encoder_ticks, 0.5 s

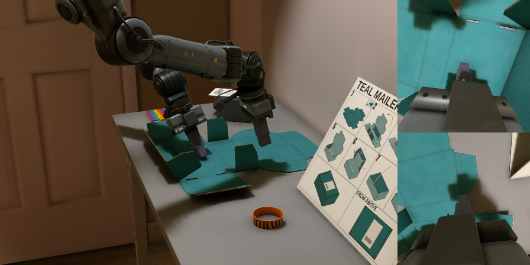R joints 19 4 -26 60 -12 -62 36, 545 -120 79, 24 1 -97, 1 -100 0, 0. L joints 17 15 -60 65 -19 -29 -7, 413 -3 19, 29 -39 -87, -96 -12 -26, 0. Torso joints 729. Base. Camera -63 -1580 706, 27 90 -36, 95 -30 -4
2268,2088,1751,2725,1908,1342,2461,0,2243,2214,1364,2786,1827,1716,1965,0,729,0,0,2048

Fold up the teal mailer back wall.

2268,2087,1749,2724,1910,1343,2461,1,2241,2207,1362,2768,1827,1723,1965,0,729,0,0,2048
